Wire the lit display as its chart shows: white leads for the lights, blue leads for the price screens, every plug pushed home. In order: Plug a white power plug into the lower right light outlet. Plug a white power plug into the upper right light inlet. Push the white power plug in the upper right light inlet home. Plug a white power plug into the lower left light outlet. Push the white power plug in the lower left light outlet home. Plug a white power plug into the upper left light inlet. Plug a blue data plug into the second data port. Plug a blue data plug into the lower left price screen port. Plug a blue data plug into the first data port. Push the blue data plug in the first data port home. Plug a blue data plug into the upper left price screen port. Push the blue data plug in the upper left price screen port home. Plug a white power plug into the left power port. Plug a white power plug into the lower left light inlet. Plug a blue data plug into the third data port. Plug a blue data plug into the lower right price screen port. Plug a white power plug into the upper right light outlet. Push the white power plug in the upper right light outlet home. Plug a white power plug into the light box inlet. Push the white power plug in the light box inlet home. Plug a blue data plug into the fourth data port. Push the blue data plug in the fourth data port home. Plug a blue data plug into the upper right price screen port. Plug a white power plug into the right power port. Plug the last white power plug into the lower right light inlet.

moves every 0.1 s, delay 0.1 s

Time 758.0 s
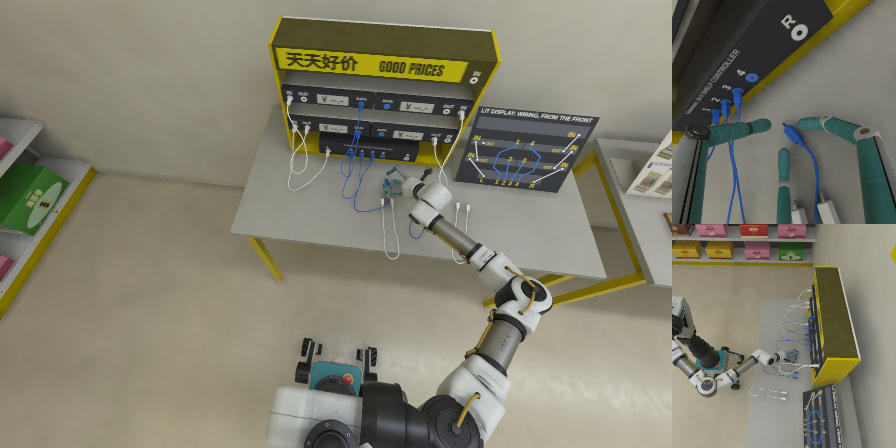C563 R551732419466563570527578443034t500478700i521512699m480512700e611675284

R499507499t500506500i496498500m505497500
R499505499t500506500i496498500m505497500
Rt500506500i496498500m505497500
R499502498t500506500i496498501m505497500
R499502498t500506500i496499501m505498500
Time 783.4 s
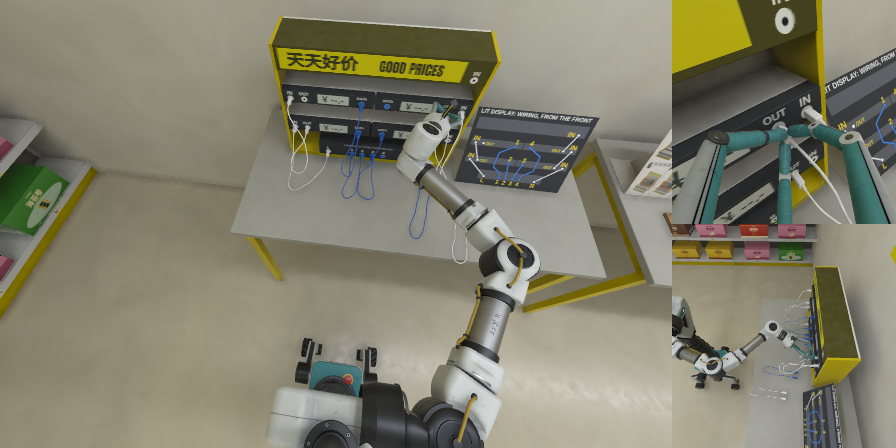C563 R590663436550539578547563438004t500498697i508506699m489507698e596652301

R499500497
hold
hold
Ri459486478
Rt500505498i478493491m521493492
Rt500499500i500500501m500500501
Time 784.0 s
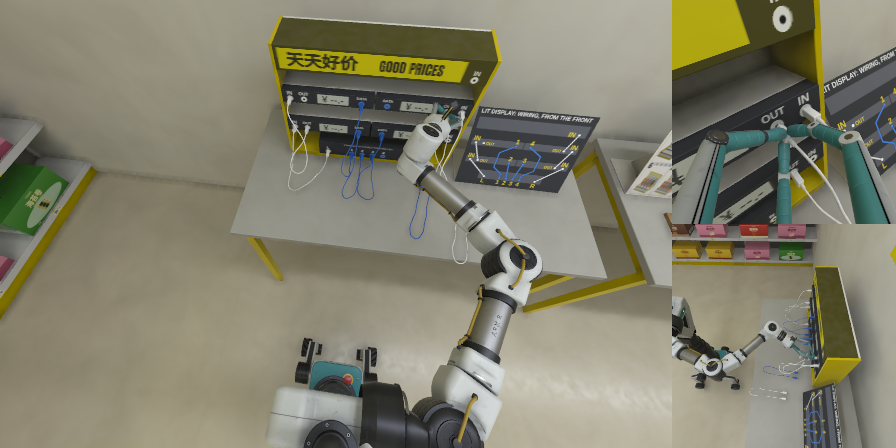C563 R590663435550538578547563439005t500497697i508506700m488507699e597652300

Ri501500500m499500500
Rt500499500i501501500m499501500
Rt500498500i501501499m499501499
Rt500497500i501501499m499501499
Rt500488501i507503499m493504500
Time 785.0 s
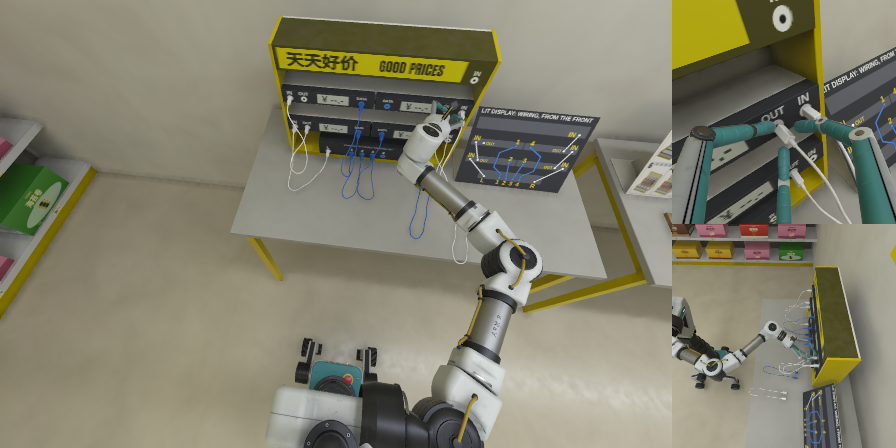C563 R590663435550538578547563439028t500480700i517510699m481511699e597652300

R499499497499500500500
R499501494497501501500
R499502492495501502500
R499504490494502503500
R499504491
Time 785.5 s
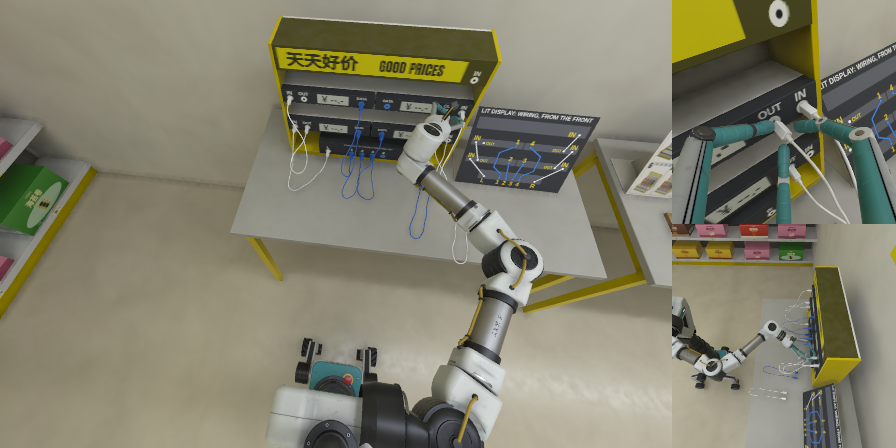C563 R590664433550543575545561435027t500480700i517510699m483510699e597651299

R499502494497501501500
R499500497
hold
hold
Ri493495501m508496501
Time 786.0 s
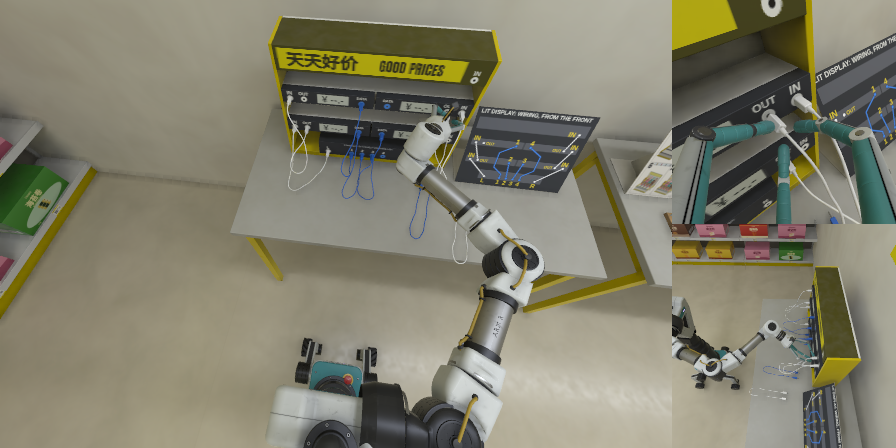C563 R590665431550545574544560433027t500480700i517510699m483510699e597651299

hold
Ri492495500m508496500
hold
hold
hold
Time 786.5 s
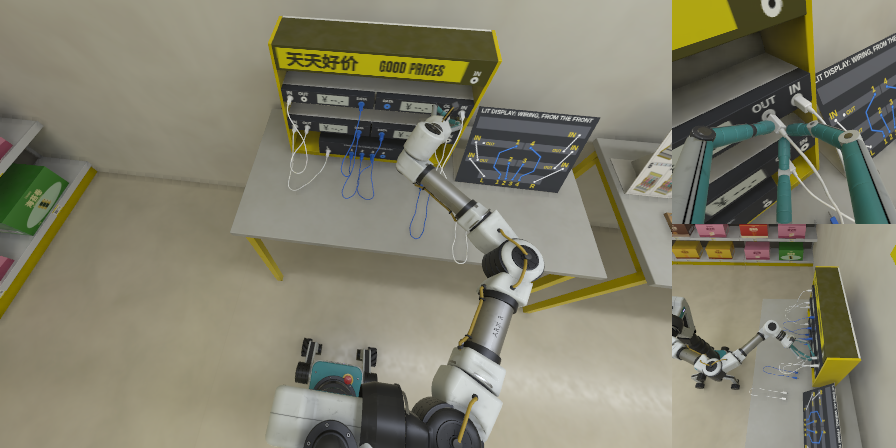C563 R590665431550545574544560433013t500480700i508505700m492505700e597651299

hold
hold
hold
R499495500
R499493500
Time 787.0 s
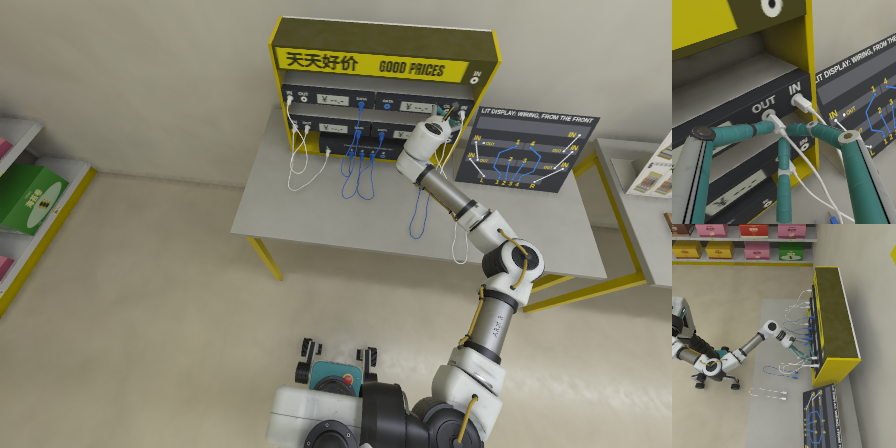C563 R590665432550545574544560433013t500480700i508505700m492505700e597651300

R499493500
Rm501499500
hold
R498498499m501498499
Rm502498499
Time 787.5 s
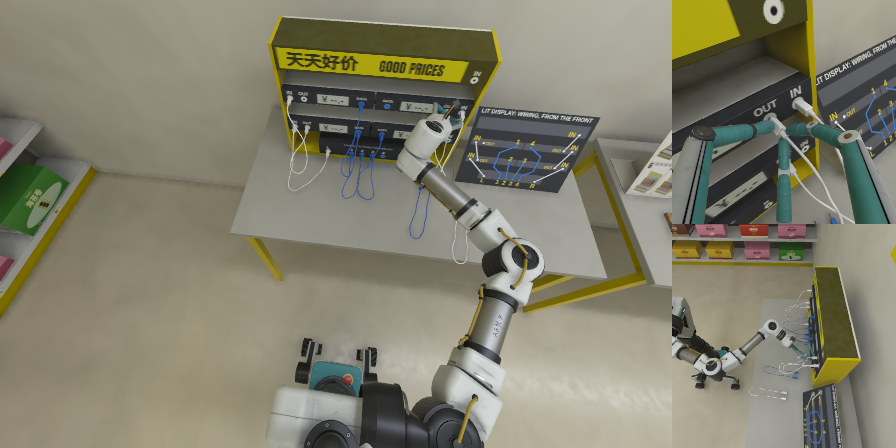C563 R590664432550545574544560433012t500480700i508505700m492505700e596650300

Rm502498499
hold
Rt500501500m500501500
R499499499t500505500i495498500
Rt500505500
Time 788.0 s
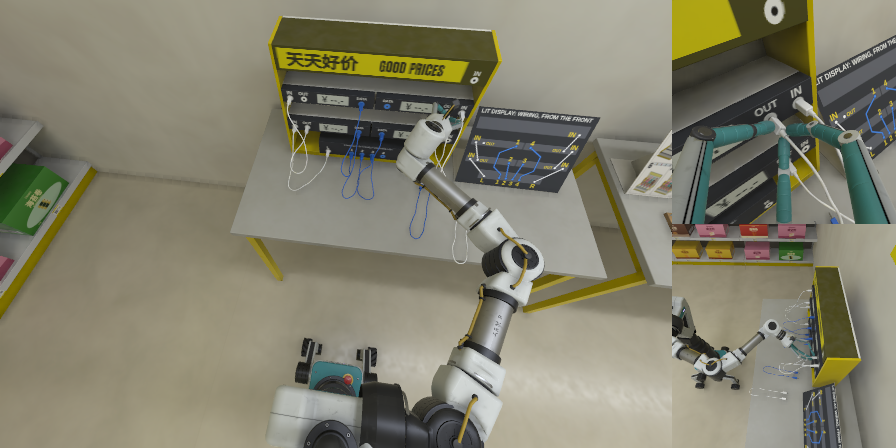C563 R590664432550545574544560433011t500482700i507504700m492505699e596650300

R499500500t500505500i499500500
Rt500502499i497497498m503498499
Rt500506497i490493495m510494496
R499499499t500511496i483489492m516490493
Rt500513496i482488492m518489492
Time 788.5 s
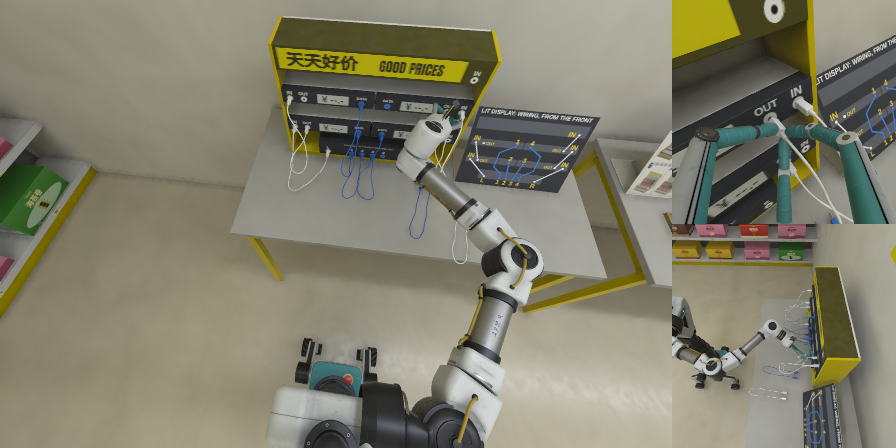C563 R590664432550545574544560433006t500486699i505504699m493504699e596650300

Rt500513496
Ri483489492
hold
hold
hold
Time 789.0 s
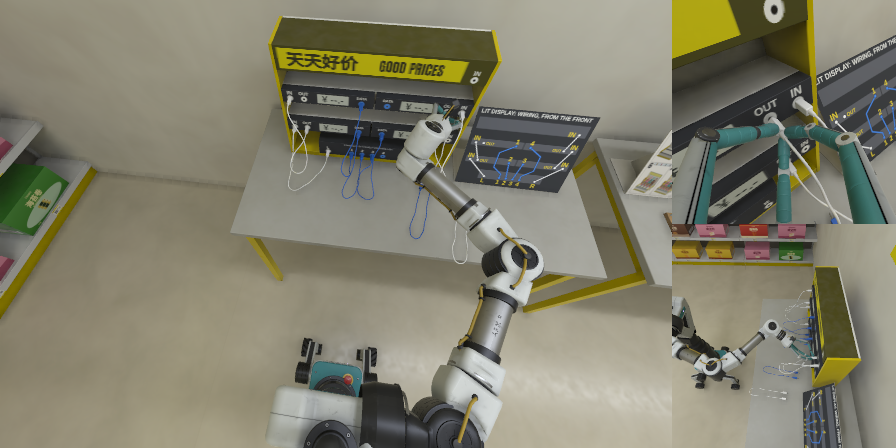C563 R590664432550545574544560433006t500486699i505504699m493504699e596650300

R499498501
R500498502500500501500
R500498504501500504500
R501498506501500508500
R502498507502500510500
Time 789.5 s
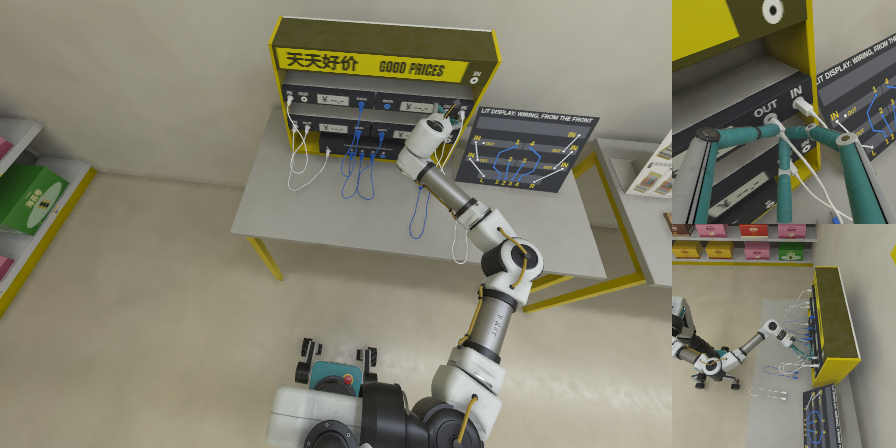C563 R590664433549547574541562433006t500488698i504506699m493505699e596650301

R502497508502500511500
R502498508502500512500
R502498508502500512500
R501498507502499512500
R501498506502499512500
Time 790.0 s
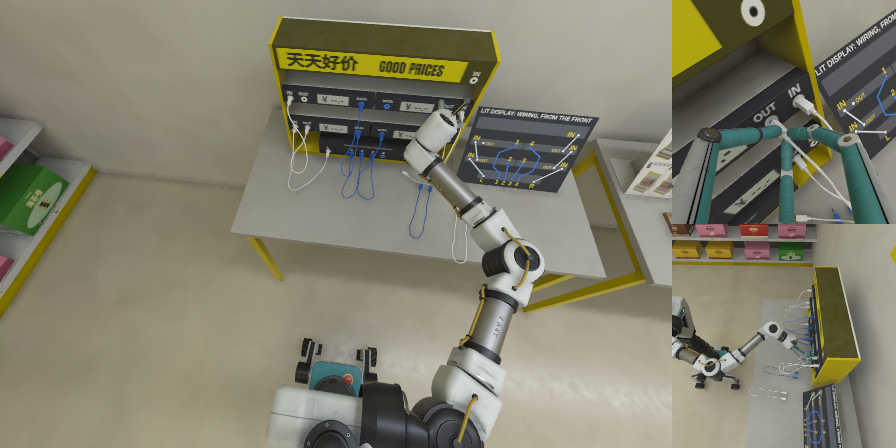C563 R591664435540553575530570435006t500490698i505507699m493508699e597651300

R501498504502500512500
R501499503502500511500
hold
R500500504501499504500
hold
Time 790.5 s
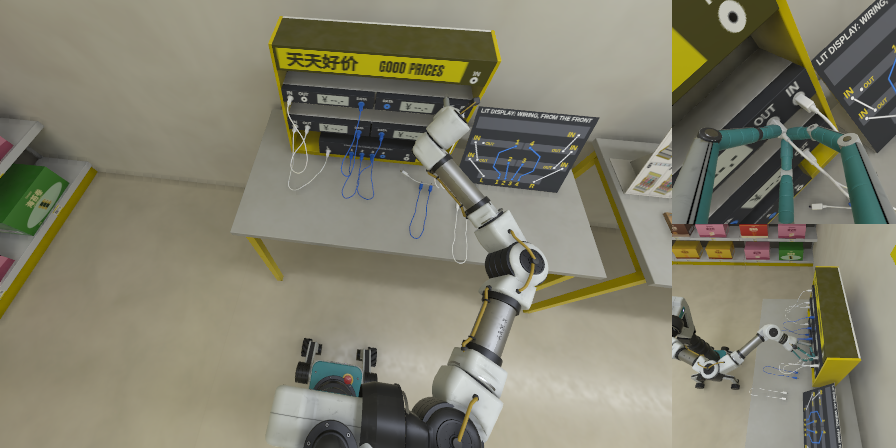C563 R591664435533556576521574436006t500490698i505507699m494508699e599651299

hold
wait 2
R499500503t500506498i486487493m514488493
R499500501t500497500i499495497m501495497
R499500500t500487502i514503500m488503500
R498500498t500484502i519507501m483506501
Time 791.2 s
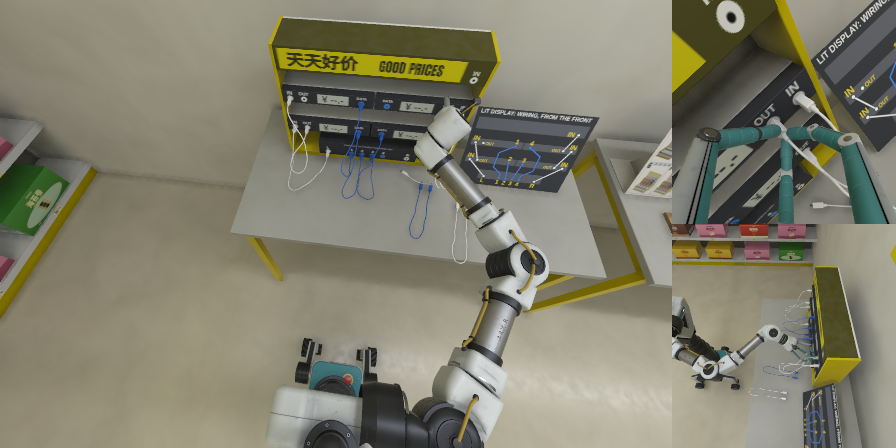C563 R591664435532556576520574436009t500487698i506507698m493507698e599651299

R497498490t500487501i519508501m482507501
R495495480t500495500i508504500m492504500
R491490468500500501500i501501500m499501500
R485487458500499503500t500501500
R476490451499497505500
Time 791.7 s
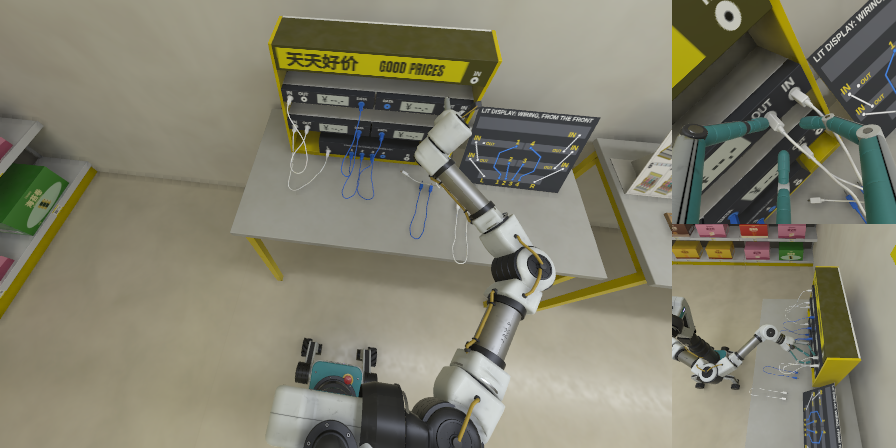C563 R589663428532556576520575437043t500472699i524514699m476514699e605652293

R468498448499496507500
R461510452499495508500
R456521458499495510500e516513484
R455530464498495510500
R456536469498494511500
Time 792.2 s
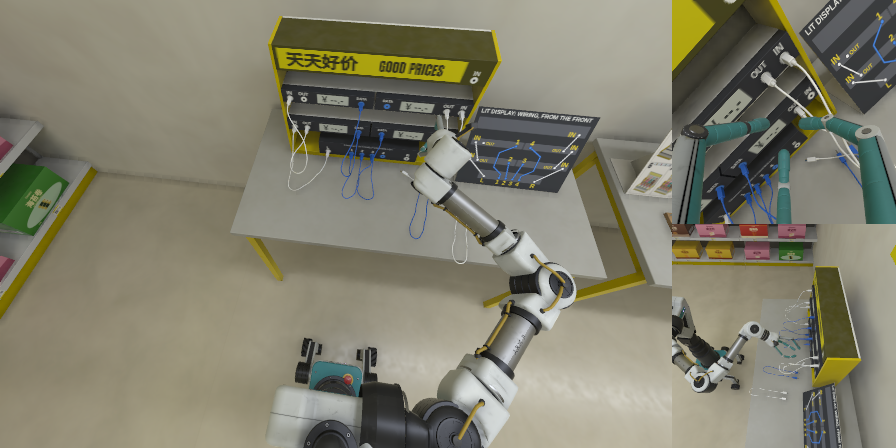C563 R574666408521559578515577438042t500473699i524514699m476514699e613656286

R464545479498494511500
R475553491499494510500
R488559504499495509500
R496562513499495508500
R501562518500496507500
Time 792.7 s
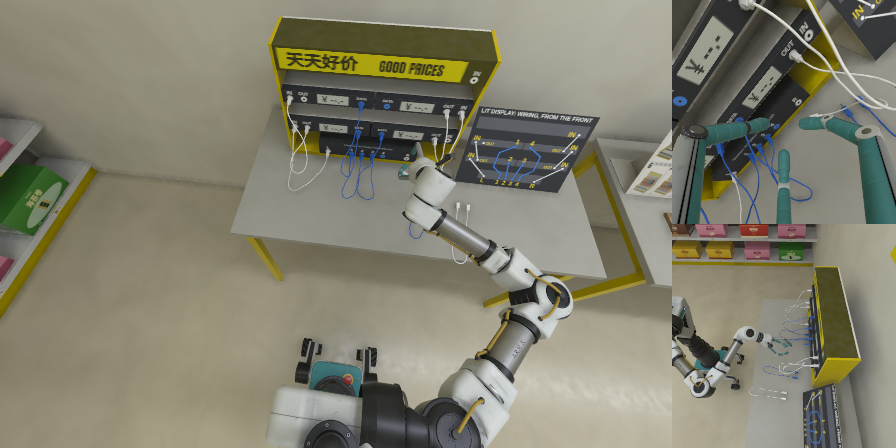C563 R561687404506562578509577437042t500473699i524514699m476514699e616668281

R503561519500496506500
R503554517500497506500
R502545514500497505500
R501534510
R500524507500499502500
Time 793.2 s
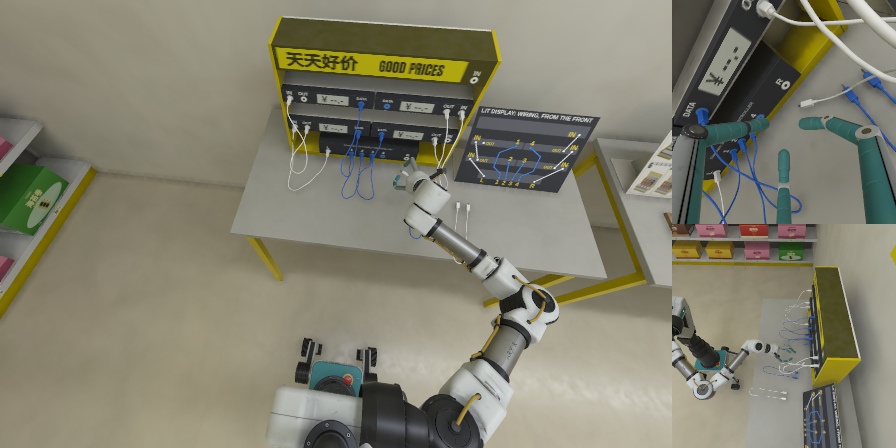C563 R562711411496563577505577437042t500473699i524514699m476514699e615678279

R500513504
hold
hold
hold
hold
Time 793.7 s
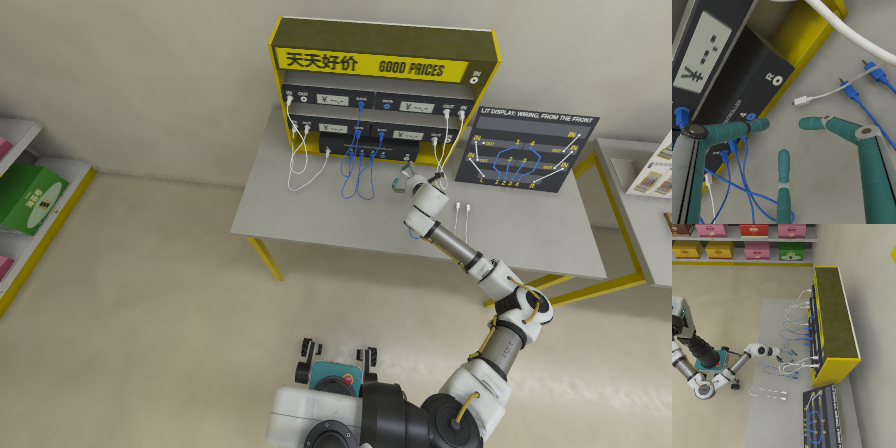C563 R562716413495563577505578437042t500473699i524514699m476514699e614679279

R498499499
R497498498 B501499500
R495498497 B502498500
R494499497 B503497500
R494499496 B503496500
R492499496 B503494500
R491499495 B504493500
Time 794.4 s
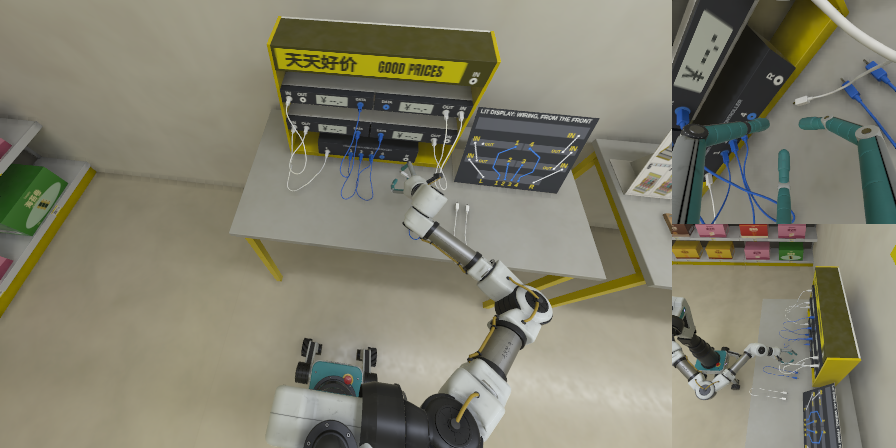C563 R561716412495563577505578437042t500473699i524514699m476514699e615680279

R490499494 B505493500
R489499494 B506493500
R487498493 B506492500
R486498492 B507491500
R486499492 B507490500
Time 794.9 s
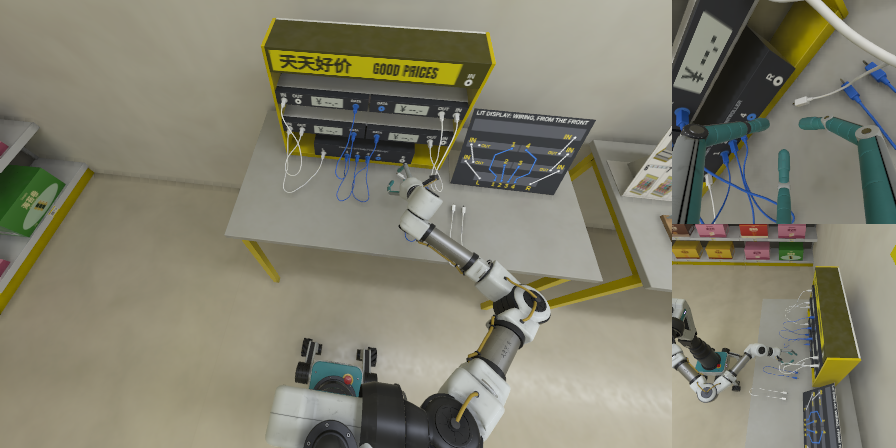C563 R556716410495563577505578437042t500473699i524514699m476514699e614681280

R485499492 B508489500
R483499491 B508488500
R483499491 B509488500
R482499490 B509487500
R481498490 B509487499
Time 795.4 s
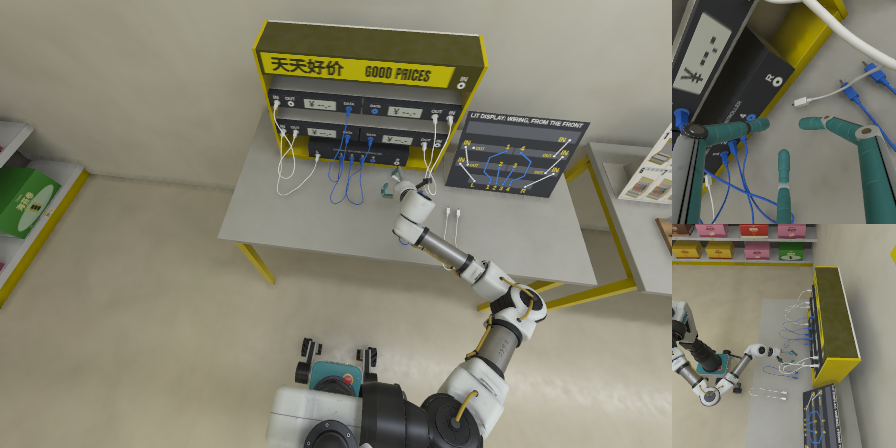C563 R550716406495563577505578437042t500473699i524514699m476514699e613682281

R481498489 B509487500
R481498489 B510487500
R479499490500499500500 B510486500
R480499490 B510486500
R479498489 B510486500
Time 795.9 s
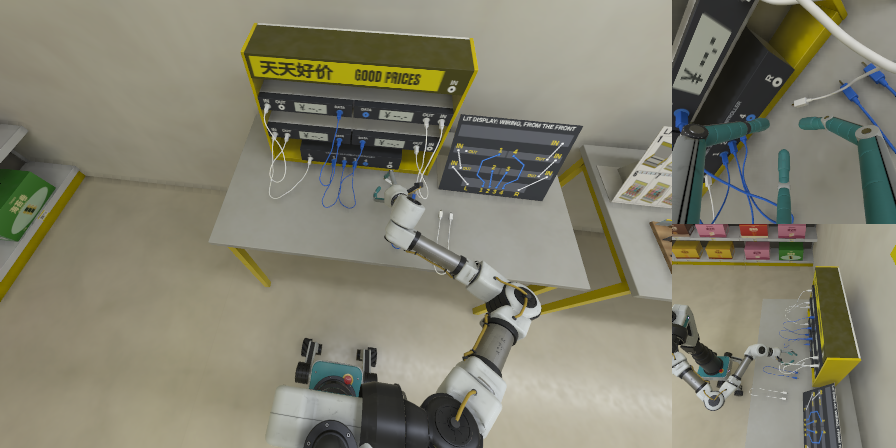C563 R542716402495563577505578437042t500473699i524514699m476514699e611683283

R479498489 B510486500
R480499489 B510486500
R480499489 B510486500
R480499489 B509486500
R480499489 B509486500
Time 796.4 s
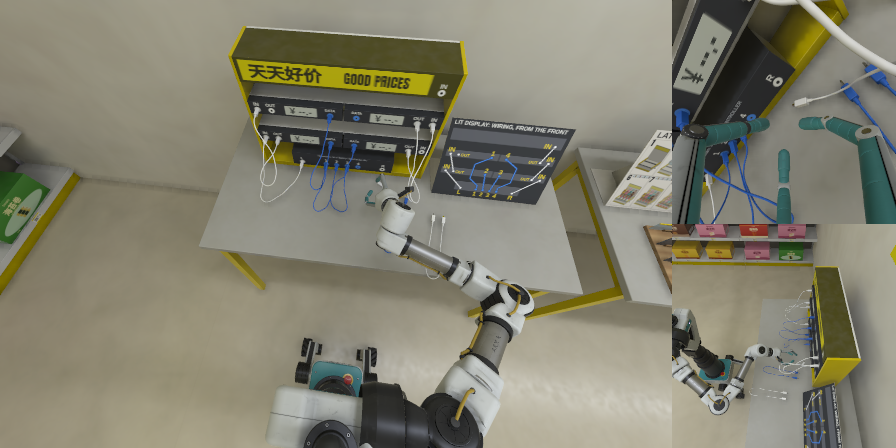C563 R534716398494563577505578437042t500473699i524514699m476514699e608685285

R481499489 B509487499
R481499490 B509487499
R482499491 B509488500
R482498491 B509488500
R483499491 B508489500
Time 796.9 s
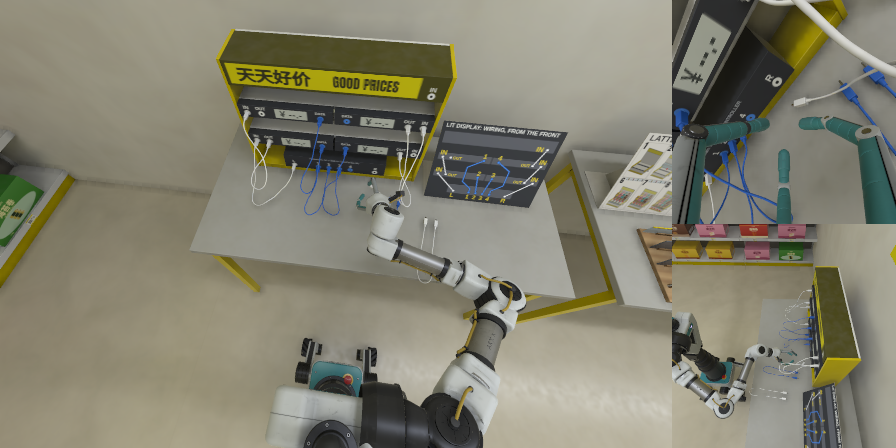C563 R526716394494563577505578437042t500473699i524514699m476514699e604687288

R483499491 B507490500
R485499491 B507490500
R486499492 B507491500
R487499493 B506491500
R488499494 B505492500
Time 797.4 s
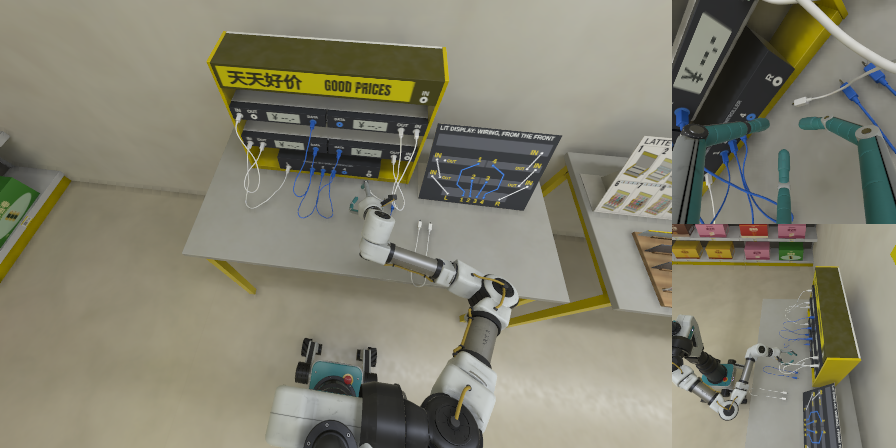C563 R520716391494563577505578437042t500473699i524514699m476514699e601688289

R489498494 B505493500
R491499495 B505495500
R491499496 B504495500
R493498496 B503496500
R494498496 B502497500
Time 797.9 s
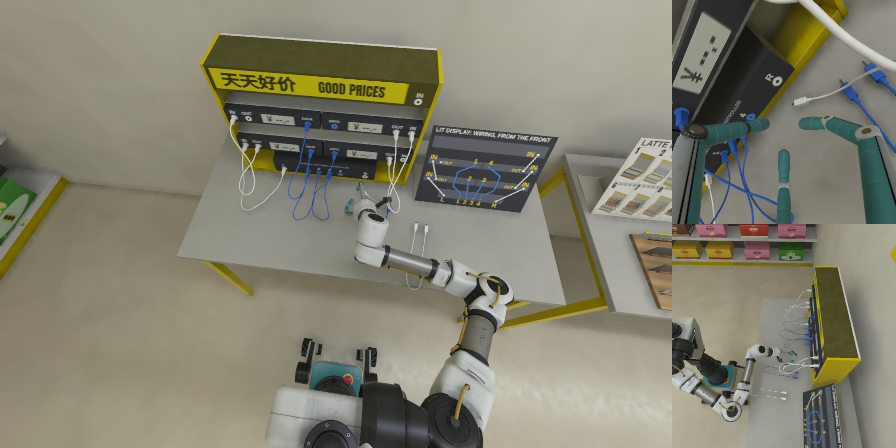C563 R517716389494563577505578437042t500473699i524514699m476514699e599689290

B501498500
hold
hold
hold
R504503509501499500500
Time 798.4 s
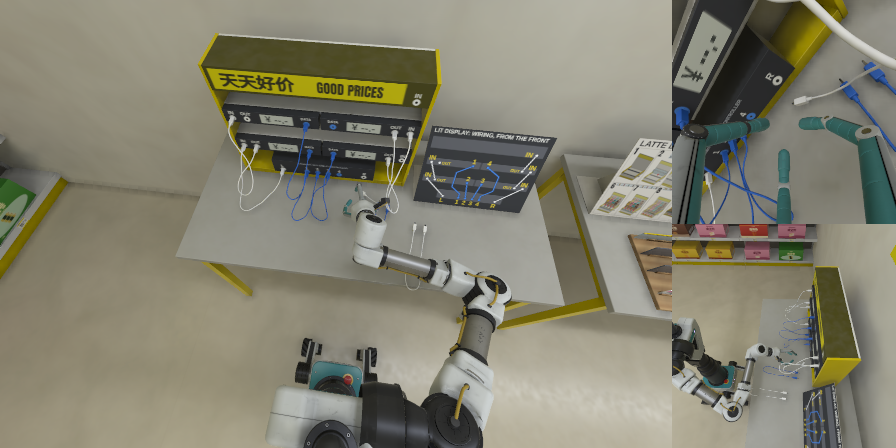C563 R515716388494563577505578437042t500473699i524514699m476514699e598689291

R511508520502498500500
R519515535503496500500
R523521544504494501500
R522531541504490501500
R519539530503485501500
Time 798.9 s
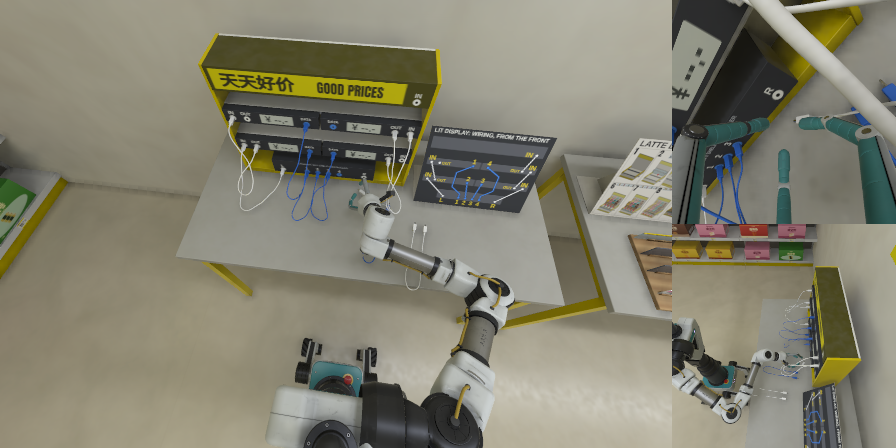C563 R522723402489560579509580440042t500473699i524514699m476514699e601690288

R512535517502481500500
R508524507501478500500
R504512502501477500500
R504504501500478501500
R503501500500480501500
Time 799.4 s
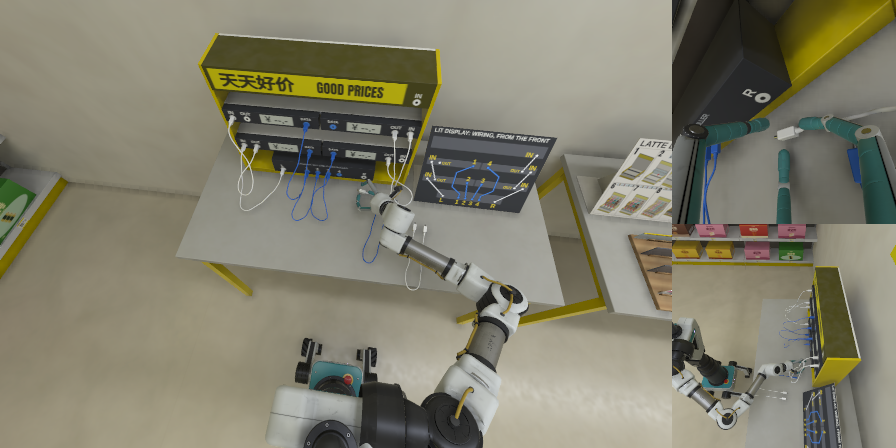C563 R525734406466559573526581447042t500473699i524513699m476514699e608686283

R502498501500483501500
R501498501500487500500
R500498500500491500500
R500498499500495500500
hold
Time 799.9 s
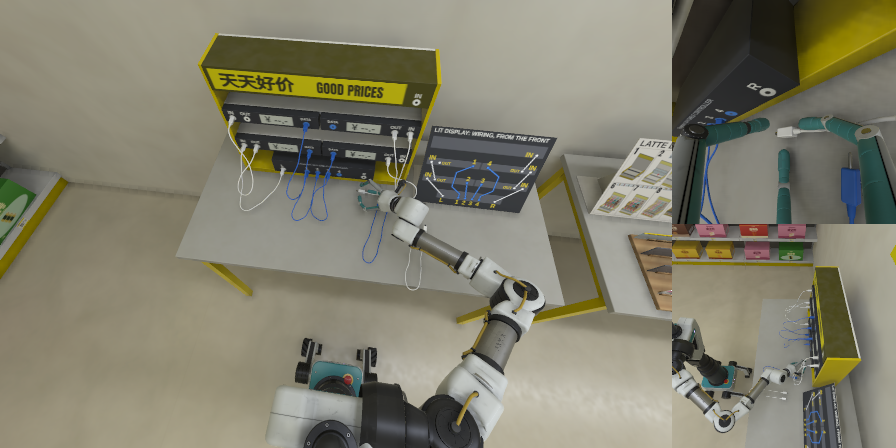C563 R525733406453559566534581452042t500473699i524514699m476514699e611677284

R499498499
hold
hold
R496500501
R494501503500501500500
R493502504
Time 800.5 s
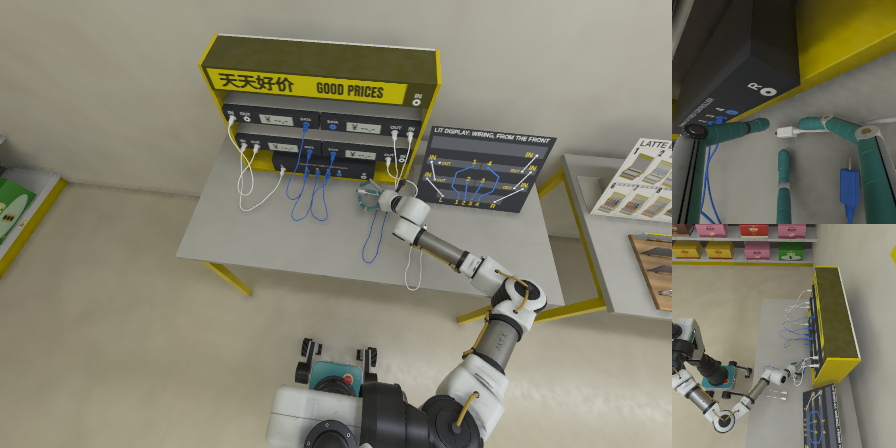C563 R524733407452559565535581453042t500473699i524514699m476514699e610677285

R493502504
hold
R497500501
hold
hold
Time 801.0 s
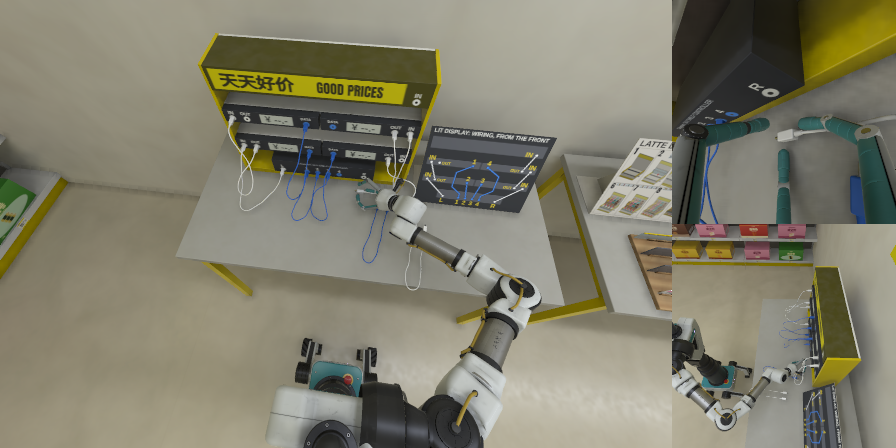C563 R523734408453559566534581452041t500473699i524513699m476513699e609678286

hold
R496500500
R494500500
R494500500
Ri500502501m499502501
hold
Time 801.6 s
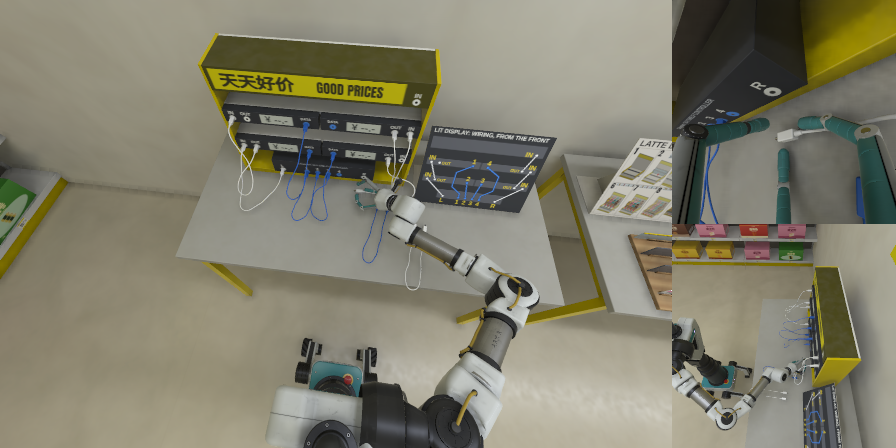C563 R521734409453559566534581452041t500473699i524513699m477513699e608679287

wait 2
Rt500502501
hold
Rt500503500
Rt500504500
Rt500504500
Rt500504500
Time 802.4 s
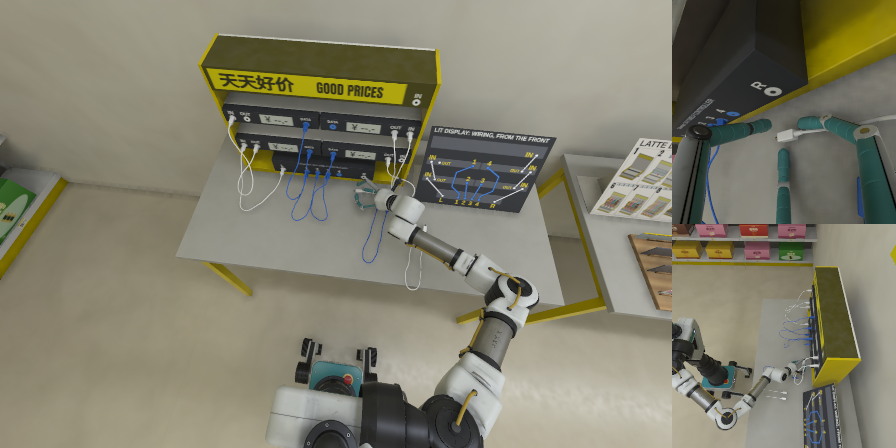C563 R521734409453559566534581452037t500478700i524512700m477513699e608679287

Rt500504500
hold
hold
hold
R498497499t500508499
R498494499500501499500
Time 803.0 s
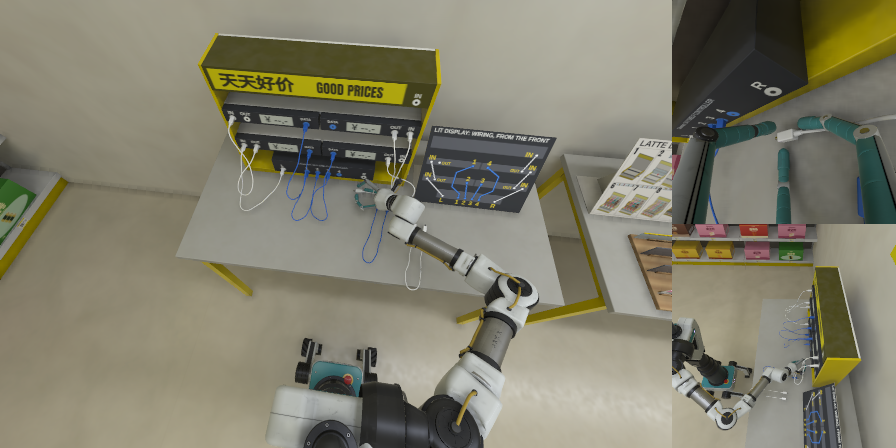C563 R521734409453559566534581452033t500485700i524513700m477513700e608678287

R497494498500506499500t500508498
R496494498500513499500t500508498
R496496497500518500500t500508498
R496496497500519500500t500507499
R498497498500514500500
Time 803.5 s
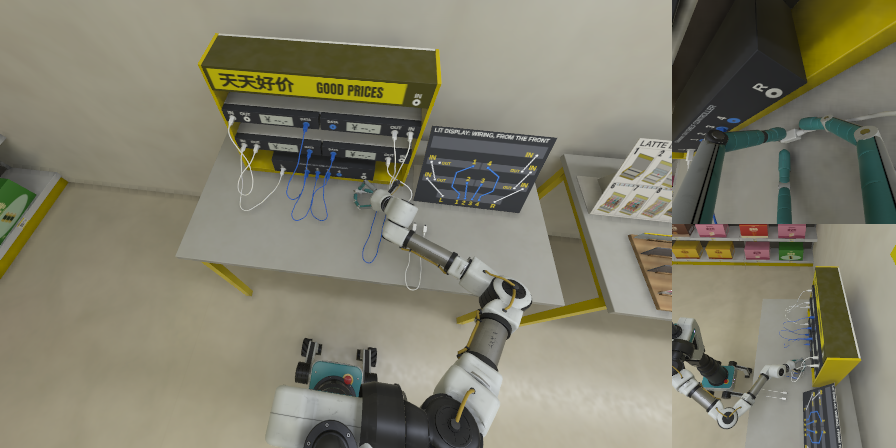C563 R521733408465559572526580446025t500499697i524514700m476515700e605685286

hold
Rt500501500
hold
hold
R497499500
R496500501
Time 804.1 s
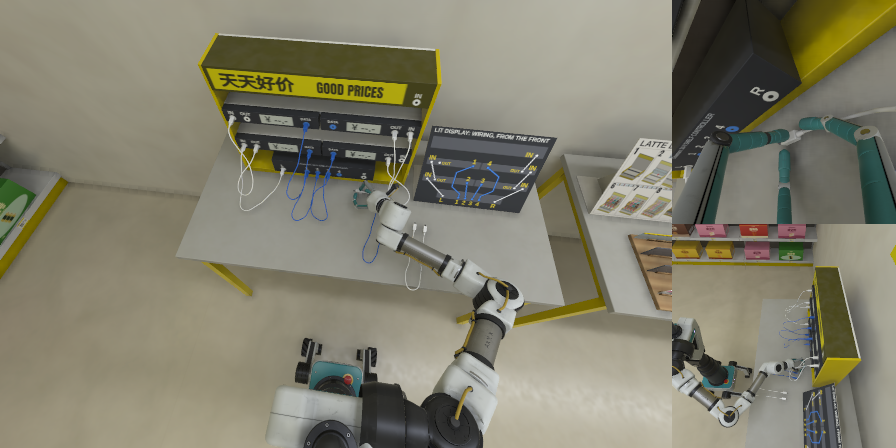C563 R521732408470559575522580445025t500501697i524514700m476515700e604687286

R495501501
R495501501
hold
hold
hold
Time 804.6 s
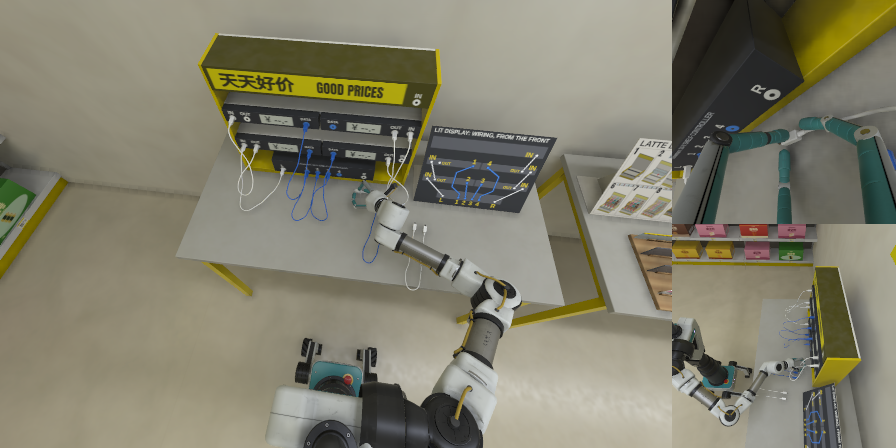C563 R520733409470559575522580445025t500501697i524514700m476515700e603688287

hold
R497500499
R496502500
R496504500
R497505500
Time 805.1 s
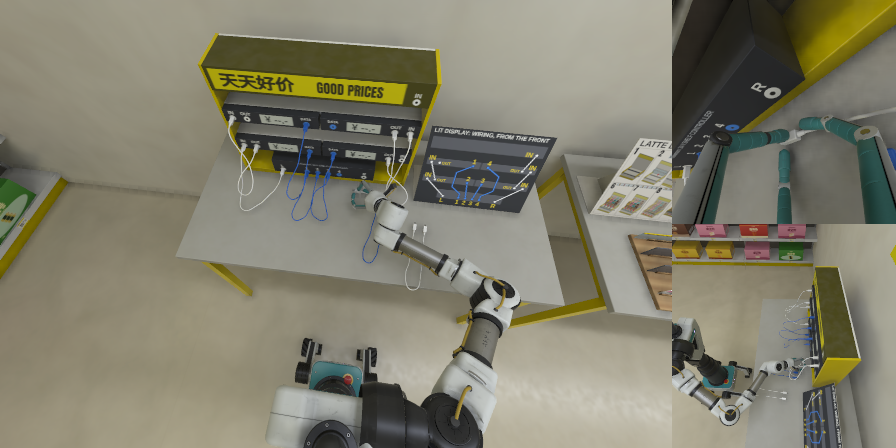C563 R519734409470559575522580445025t500501697i524514700m476514700e602688287

hold
hold
Rt500500499
hold
Rt500501499
hold
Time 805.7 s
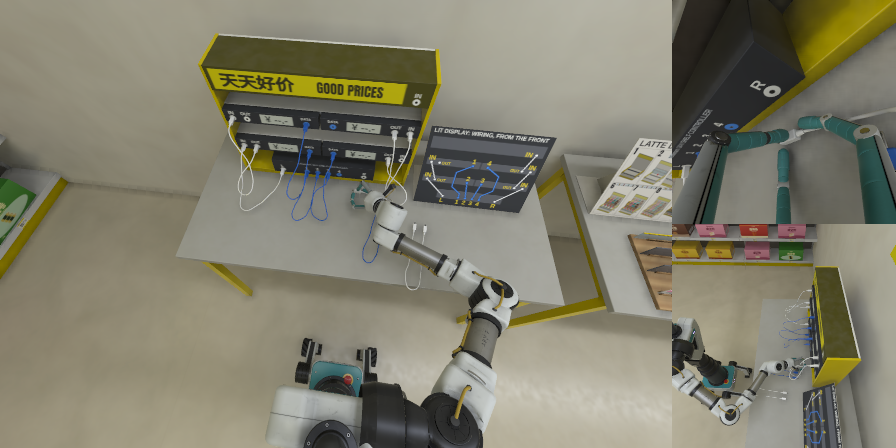C563 R519734410470559575523581445023t500500696i524512700m477512700e602689288

Rt500502500i493498500m507497500
Ri492499500m507498500
Rt500502501i492500500m507499501
Rt500503500i490500499m503499500
Ri490499498m500499499
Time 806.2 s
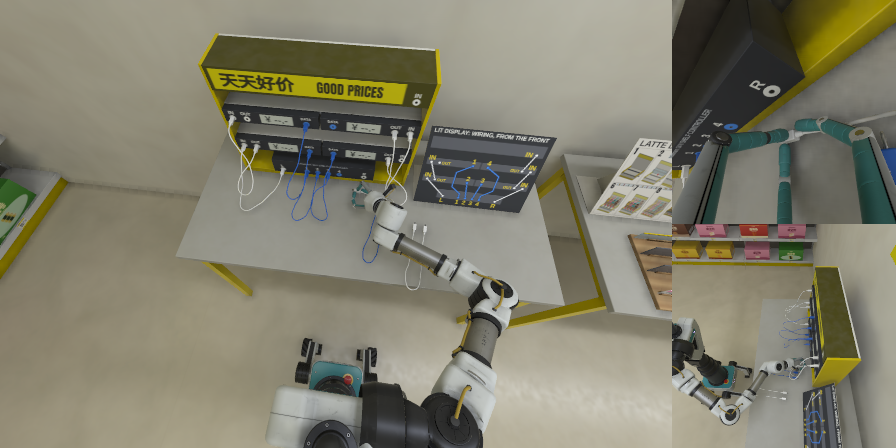C563 R519734410470559575523581445014t500500698i518511700m485510700e602689288

Rt500504498i490498497m498499499
Rt500505497m498500500
Rt500504497i493497497
Ri496496498
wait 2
R499501498500505500500
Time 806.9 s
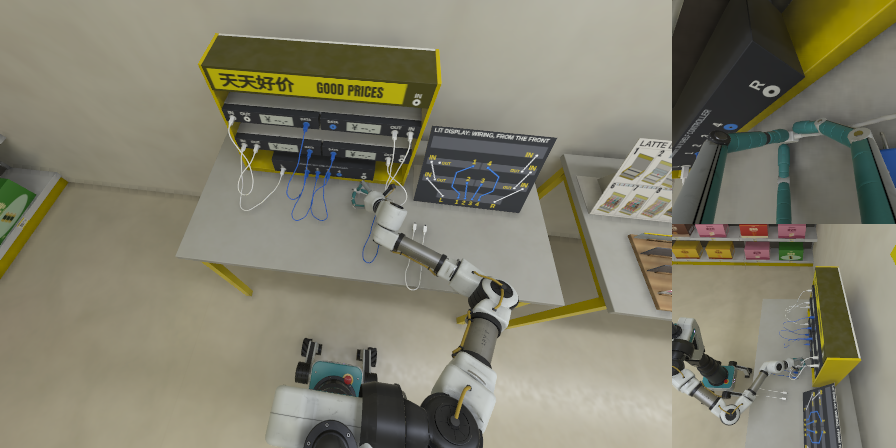C563 R519734410470559575522581445013t500501696i516510699m483510699e602689288

R498501498500510500500
R496501498500516500500t500501501i502500501
R495501498499521500500i503501501
R495501498500524500500t500502501i504502502
R494501498500525500500t500503500i502503501
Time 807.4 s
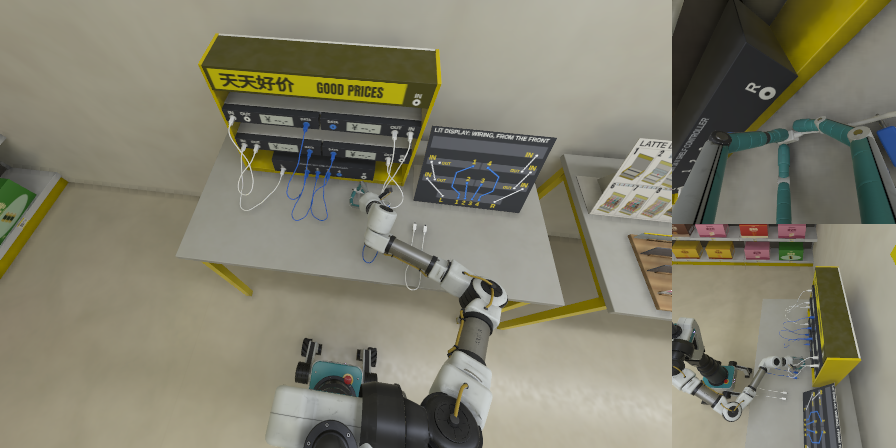C563 R519734410487559579510580441015t500500698i519509700m483510700e595695290

R495501499500526500500t500504499i500503500
R495502499500526499500t500505497i496503499
R494502499500526499500t500504497i494503498
R494502499500526499500i493502498
R494502499500526500500t500503498i493501498
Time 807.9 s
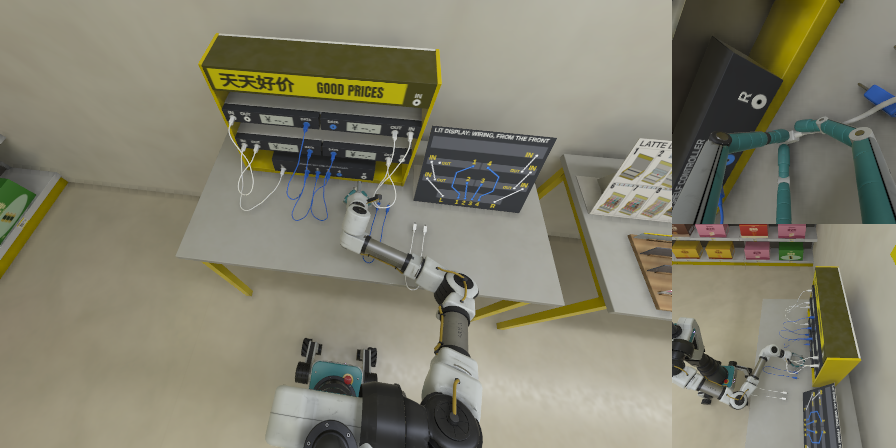C563 R519734410516559579488581442015t500501696i517512699m483510700e578700297

R494501500500525500500i494499498
R495501500499523500500i494497499
R496501500499519500500t500504499i496497500
R497501499500513500500
hold
